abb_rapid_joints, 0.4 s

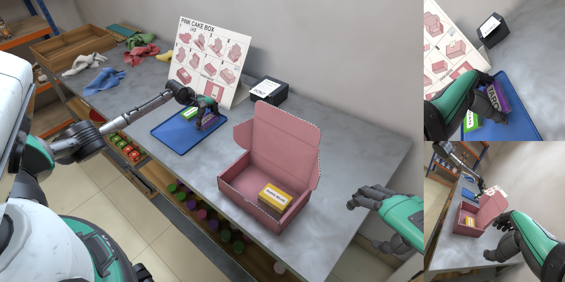R joints 22 61 -9 99 115 -67 -59, 480 -260 1015, 17 39 -90, 35 83 43, 62, tips 15 8 124, 21 85 125, 4 86 126, -12 86 121, -28 88 110. L joints 45 35 -28 61 40 -55 6, 644 372 825, -1 0 -100, -100 -3 1, 93, tips 15 7 124, 21 -101 126, 4 -101 125, -13 -102 122, -27 -98 105. Torso joints 288. Base. Camera 136 -258 1510, 45 55 -71, 70 -70 -10
T_ROB_R: MoveAbsJ [22.1,60.9,-8.5,99.4,114.8,-67.2,-58.7], vmax, fine, tool0;
T_ROB_R: g_MoveTo 62.5;
T_ROB_R: Set_thumb [14.9,8.0,124.3];
T_ROB_R: Set_index [21.2,85.3,125.3];
T_ROB_R: Set_middle [4.1,85.7,125.5];
T_ROB_R: Set_ring [-12.5,86.1,121.4];
T_ROB_R: Set_little [-28.0,87.8,109.6];
T_ROB_L: MoveAbsJ [44.9,35.4,-28.0,60.8,40.5,-54.5,5.7], vmax, fine, tool0;
T_ROB_L: g_MoveTo 93.3;
T_ROB_L: Set_thumb [14.9,7.4,124.4];
T_ROB_L: Set_index [20.8,-100.9,125.8];
T_ROB_L: Set_middle [3.9,-100.9,125.3];
T_ROB_L: Set_ring [-12.6,-101.7,121.8];
T_ROB_L: Set_little [-27.2,-98.5,105.3];
Set_torso [288.2];
Set_base [0.0,0.0,0.0];

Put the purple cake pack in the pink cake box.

T_ROB_R: g_MoveTo 62.8;
T_ROB_R: Set_thumb [14.9,7.8,124.3];
T_ROB_R: Set_index [21.2,85.7,125.3];
T_ROB_R: Set_middle [4.2,85.8,125.5];
T_ROB_R: Set_ring [-12.4,86.2,121.4];
T_ROB_R: Set_little [-27.7,87.1,109.5];
T_ROB_L: MoveAbsJ [44.8,35.5,-28.0,60.9,40.3,-54.4,5.8], vmax, fine, tool0;
T_ROB_L: g_MoveTo 79.3;
T_ROB_L: Set_thumb [14.8,-0.6,124.4];
T_ROB_L: Set_index [20.8,-91.9,125.8];
T_ROB_L: Set_middle [3.9,-95.9,125.3];
T_ROB_L: Set_ring [-12.6,-92.3,121.8];
T_ROB_L: Set_little [-27.3,-93.6,107.3];
Set_base [0.0,-0.1,0.0];
